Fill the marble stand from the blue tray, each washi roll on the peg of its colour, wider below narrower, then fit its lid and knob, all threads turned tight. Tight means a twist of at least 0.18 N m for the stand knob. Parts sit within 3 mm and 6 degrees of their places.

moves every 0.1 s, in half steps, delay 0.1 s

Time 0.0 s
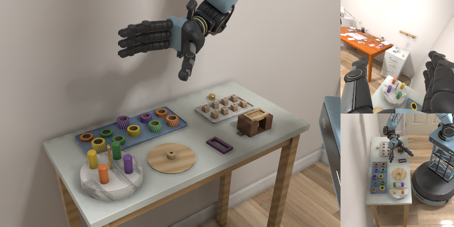C531 R491584452443512419419476554152t500408676i530590678m500590678r470590678e583479474

hold
Ri500503499r500503499
Ri500513494r500513494
Ri500520490r500520490
Ri500528483r500528483
Ri500522485r500522485
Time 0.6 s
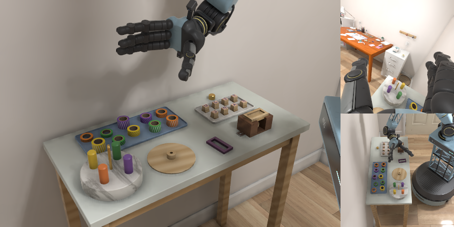C531 R491584452443512419419476554152t500408676i530610669m500590678r470610669e583479474

Ri500512490r500512490
Ri500506494r500506494
Ri500504496r500504496
Ri500505495r500505495
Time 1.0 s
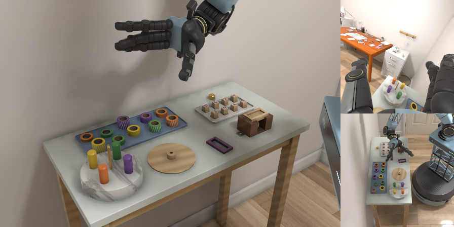C531 R491584452443512419419476554152t500407676i530620661m500590678r470620661e583479474

R500500500499500497500t500504500m500497500
R497500501499498494500t500507500m500493500
R493500503499496490500t500510500m500490500
R490498505497494482500t500511500m500490500
R487498506498494473500t500510499m500490499
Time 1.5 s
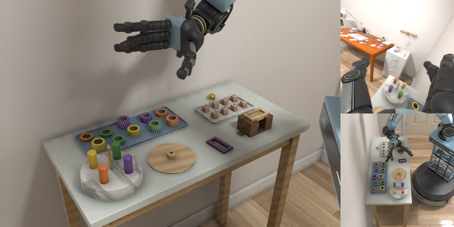C531 R490585453445515418417482552142t500416676i530619662m500581679r470619662e582478473

R484498506499492464500t500508499m500490499
R479496508501492458500t500506499m500489499
R474498512502494452500t500506500m500489500
R472498511504496446500t500507500m500489500
